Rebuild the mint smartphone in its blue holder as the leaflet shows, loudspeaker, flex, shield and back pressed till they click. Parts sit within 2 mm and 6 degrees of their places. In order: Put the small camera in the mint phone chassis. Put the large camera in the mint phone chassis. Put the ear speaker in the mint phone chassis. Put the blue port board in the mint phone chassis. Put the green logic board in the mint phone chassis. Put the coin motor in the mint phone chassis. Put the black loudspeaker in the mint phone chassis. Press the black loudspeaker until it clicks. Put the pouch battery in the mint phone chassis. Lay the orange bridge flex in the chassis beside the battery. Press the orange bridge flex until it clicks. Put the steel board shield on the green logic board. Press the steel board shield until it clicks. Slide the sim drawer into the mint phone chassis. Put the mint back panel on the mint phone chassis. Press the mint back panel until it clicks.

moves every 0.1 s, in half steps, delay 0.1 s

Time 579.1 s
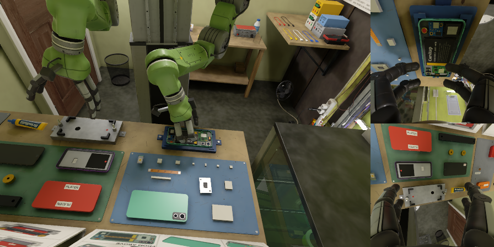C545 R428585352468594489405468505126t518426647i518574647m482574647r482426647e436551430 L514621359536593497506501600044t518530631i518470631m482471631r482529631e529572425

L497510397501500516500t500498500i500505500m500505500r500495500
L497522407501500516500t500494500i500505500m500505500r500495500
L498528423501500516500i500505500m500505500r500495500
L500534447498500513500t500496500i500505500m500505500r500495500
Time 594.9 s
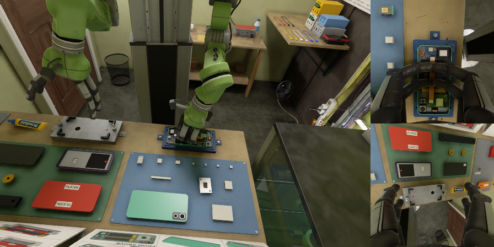C545 R428585351468594490405468505126t518426647i518574647m482574647r482426647e436551430 L507627366471596502506500600000t518507630i518494630m482489632r482510631e536575441

hold
hold
hold
L502510500500498498500
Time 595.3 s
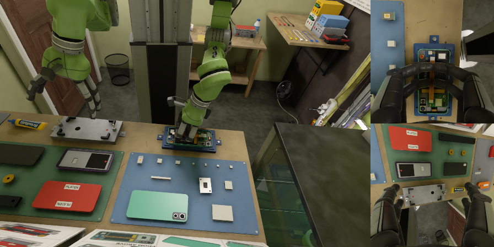C545 R428585351468594490405468505126t518426647i518574647m482574647r482426647e436551430 L506626366470596502506500600000t518507630i518494630m482489632r482510631e536575441

L502518500
L500514502498498498500
L500504502
hold
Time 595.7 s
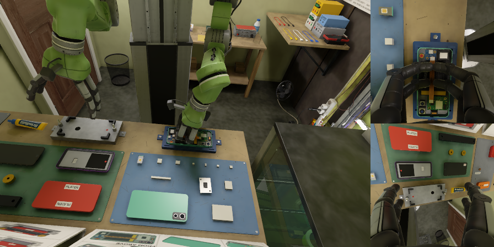C545 R428585351468594490405468505126t518426647i518574647m482574647r482426647e436551430 L506629366472596501504501600000t518507630i518494630m482489632r482510631e536576441

hold
L498502502
L498506502
hold
L500502502
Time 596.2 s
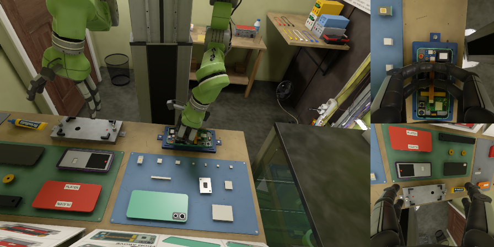C545 R428585351468594490405468505126t518426647i518574647m482574647r482426647e436551430 L506630366472596501504501600000t518507630i518494630m482489632r482510631e536576441

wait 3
Lt500500499i500500499m500503498r500497498
Lt500504500i500495500m500499499r500501499
Lt500506500i500492500m500497499r500504499
Lm500496500r500505500
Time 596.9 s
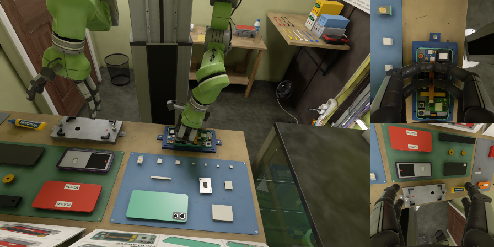C545 R428585351468594490405468505126t518426647i518574647m482574647r482426647e436551430 L506630366472596501504501600000t518509630i518493630m482489631r482510631e536576442

Lt500503500m500497500
Lr500501500
hold
L500498500
L500488500
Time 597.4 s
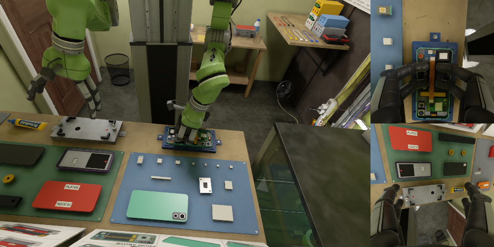C545 R428585351468594490405468505126t518426647i518574647m482574647r482426647e436551430 L506630366472596501504501600012t518514630i518486630m482486631r482514631e536576441

L500478502
L500482502
hold
hold
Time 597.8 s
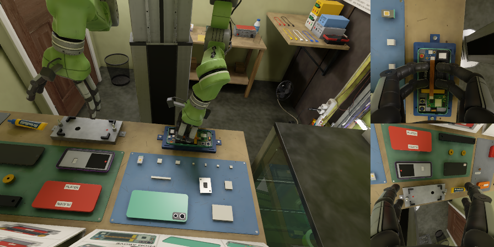C545 R428585351468594490405468505126t518426647i518574647m482574647r482426647e436551430 L506627366472596500504501600012t518514630i518486630m482486631r482514631e536575441

hold
L498500500t500495500i500504500m500505500r500495500
L496502501502500502500t500494498i500508496m500508496r500492496
L496508501t500499500i500501500m500502500r500498500
L496514501502500502500t500498499i500505498m500505498r500495498
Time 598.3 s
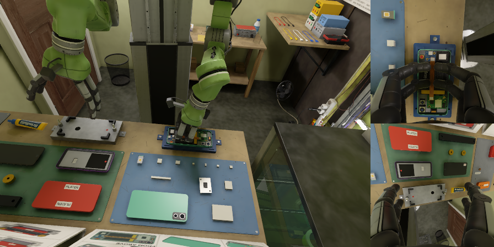C545 R428585351468594490405468505126t518426647i518574647m482574647r482426647e436551430 L505628366471596502504500600002t518509629i518491628m482491629r482509629e536575441

L496514501t500491495i500513493m500514492r500486492
L498512500t500499500i500501500m500502500r500498500
L498514502t500502502i500496503m500497502r500503502
L498514502m500497502r500503502
